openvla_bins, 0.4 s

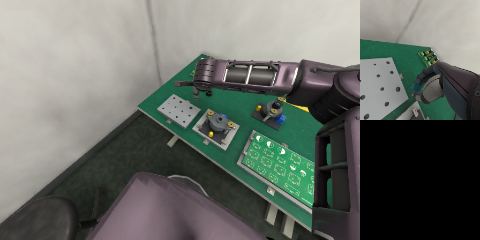R 70 -107 515, 0 54 84, 13 -84 53, 15, tips 12 24 104, 21 51 105, 5 52 105, -8 33 50, -18 33 45. Base. Camera 1251, 0 -54 -84

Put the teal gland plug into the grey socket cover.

173 165 98 128 128 128 2 128 128 128 128 128 128 128 128 128 128 129 127 128 129 127 128 128 128
